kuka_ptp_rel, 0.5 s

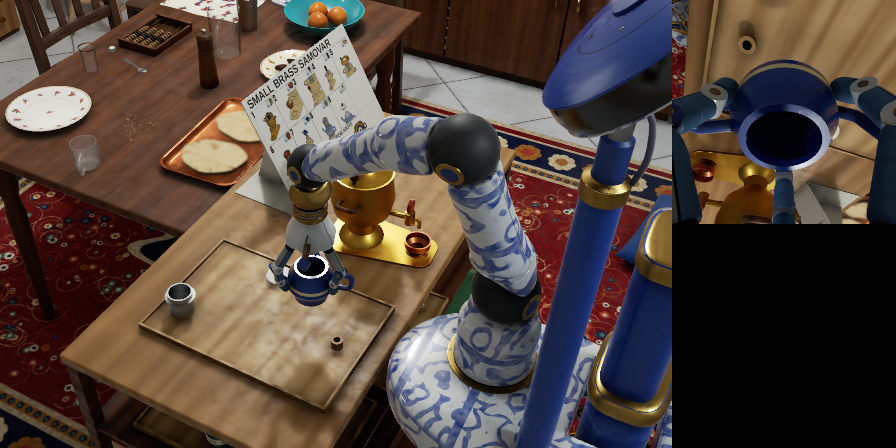R joints -71 18 -73 123 22 53 -8, 406 37 158, 0 0 -100, 99 -13 0, 81, tips 0 -48 146, 42 25 147, -42 24 147. Torso joints 490. Base. Camera -138 959 1209, 36 -67 -65, -88 -48 0

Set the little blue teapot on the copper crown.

PTP_REL {A1 12.19, A2 -7.31, A3 0.99, A4 -9.41, A5 -10.02, A6 9.76, A7 -24.92}
GRIP(66.4)
